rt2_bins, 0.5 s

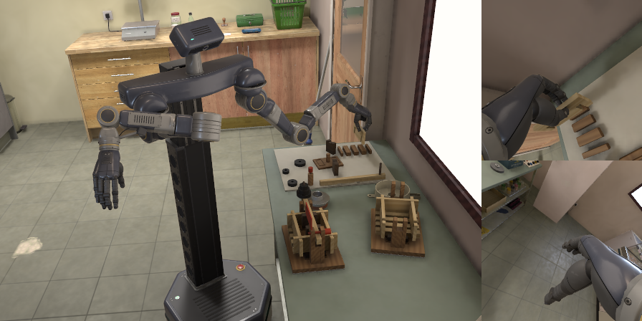R 322 -440 1151, 0 0 -100, 85 -53 0, 96, tips 15 -12 123, 21 106 124, 4 106 125, -13 107 122, -28 104 102. L 118 798 929, -10 6 -99, -48 -88 0, 6, tips 15 -38 124, 23 -59 125, 6 -58 125, -9 -41 57, -21 -41 52. Base. Camera 1590 -725 1908, -76 44 -48, 53 85 -7

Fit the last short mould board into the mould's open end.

0 128 128 128 128 128 128 0 128 128 128 128 128 128 128 128 128 128 128 128 128 128 128 128 128 149 128 128 128 255 128 128 128 128 128 128 128 128 128 127 127 128 128 128 128 128 128 128
